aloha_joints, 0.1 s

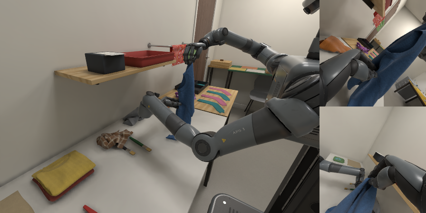R joints 62 89 -36 123 131 -41 -13, 510 -89 1203, 9 49 -87, 45 76 48, 0, tips 15 39 123, 24 50 125, 6 49 125, -13 47 121. L joints 39 13 -12 71 104 -89 9, 535 -40 971, -79 -60 -17, -60 80 0, 0, tips 16 -40 124, 24 -53 126, 6 -50 126, -13 -47 121. Torso joints 643. Base. Camera 232 672 1317, 47 -77 -43, -85 -53 2
[0.681, 0.225, -0.215, 1.233, 1.810, -1.546, 0.162, 0.00, 0.016, -0.040, 0.124, 0.024, -0.053, 0.126, 0.006, -0.050, 0.126, -0.013, -0.047, 0.121, 1.078, 1.559, -0.622, 2.151, 2.289, -0.707, -0.228, 0.00, 0.015, 0.039, 0.123, 0.024, 0.050, 0.125, 0.006, 0.049, 0.125, -0.013, 0.047, 0.121, 0.643, 0.000, 0.000, 0.000]

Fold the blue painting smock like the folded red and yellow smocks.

[0.677, 0.225, -0.216, 1.241, 1.809, -1.544, 0.165, 0.01, 0.024, -0.083, 0.099, 0.022, -0.027, 0.112, 0.006, -0.035, 0.117, -0.013, -0.047, 0.121, 1.078, 1.559, -0.622, 2.151, 2.290, -0.708, -0.229, 0.00, 0.023, 0.079, 0.101, 0.022, 0.025, 0.111, 0.006, 0.035, 0.117, -0.012, 0.047, 0.121, 0.643, 0.000, 0.000, 0.000]
